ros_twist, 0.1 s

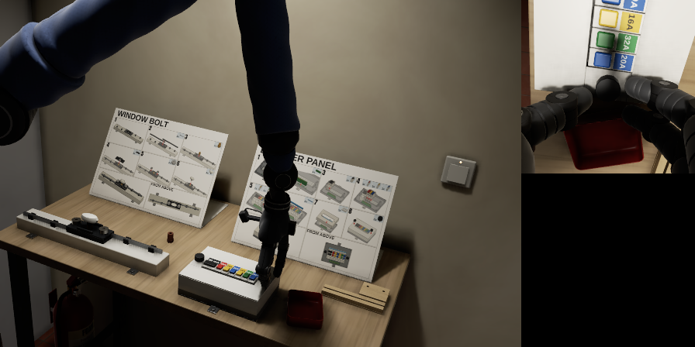R 114 -806 91, 1 0 -100, 90 -43 1, 29, tips 0 -26 176, 15 25 178, -15 25 179. Base. Camera -966 -582 829, 90 -15 -40, -12 -99 9

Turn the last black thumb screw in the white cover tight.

twist: {linear: {x: 0.005, y: -0.002, z: -0.016}, angular: {x: -0.06, y: 0.00, z: 0.00}}
gripper: {position: 0.029}
thumb: {thumb_x: 0.000, thumb_y: 0.000, thumb_z: 0.000}
index: {index_x: 0.000, index_y: 0.000, index_z: 0.000}
middle: {middle_x: 0.000, middle_y: 0.000, middle_z: 0.000}
cmd_vel: {linear: {x: 0.000, y: 0.000}, angular: {z: 0.00}}
